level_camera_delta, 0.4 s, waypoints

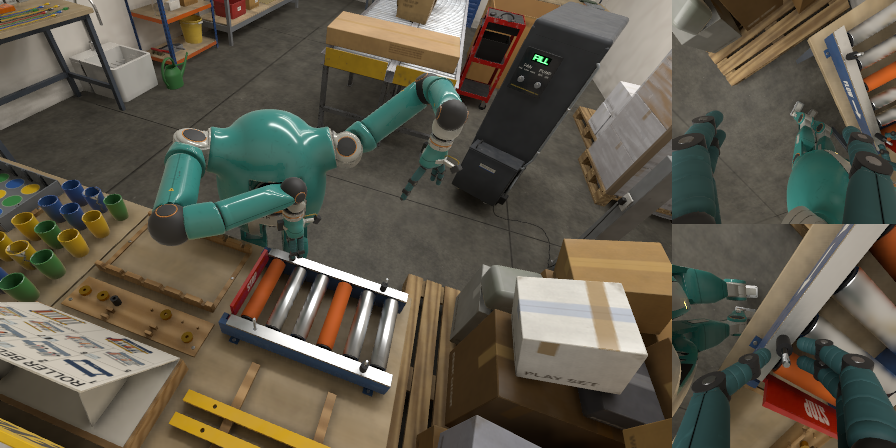R -37 805 613, 2 100 -6, 37 -7 -93, 28, tips 0 -23 145, 12 22 146, -12 22 146. L 330 593 720, 0 100 0, -78 0 -62, 126, tips 0 75 145, 12 -74 147, -12 -74 147. Base. Camera 930, 9 73 67, 99 -12 0

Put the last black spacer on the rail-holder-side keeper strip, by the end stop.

R459438474502523500499t500500500i500499500m500500500 L500500500 B500500500
